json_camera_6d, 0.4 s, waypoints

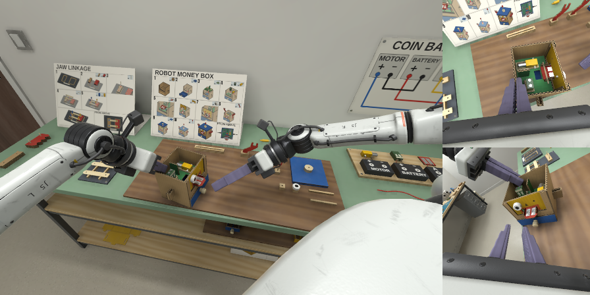R -7 108 570, -83 51 23, 25 -2 97, 29. L -185 63 605, 23 29 93, 92 26 -30, 3. Base. Head -39 40. Camera 558, 0 -77 -64
{"right": {"position": [-0.007, 0.108, 0.570], "rotation": [-0.495, -0.863, 0.106, 0.249, -0.024, 0.968], "gripper": 0.029}, "left": {"position": [-0.185, 0.063, 0.605], "rotation": [0.326, -0.922, 0.208, 0.918, 0.256, -0.303], "gripper": 0.003}, "base": [0.000, 0.000, 0.000], "head": [-0.676, 0.700]}

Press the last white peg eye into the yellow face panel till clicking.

{"right": {"position": [0.054, 0.107, 0.577], "rotation": [-0.792, -0.608, -0.058, 0.153, -0.289, 0.945], "gripper": 0.029}, "left": {"position": [-0.185, 0.063, 0.605], "rotation": [0.326, -0.922, 0.208, 0.918, 0.256, -0.304], "gripper": 0.000}, "base": [0.000, 0.000, 0.000], "head": [-0.675, 0.700]}
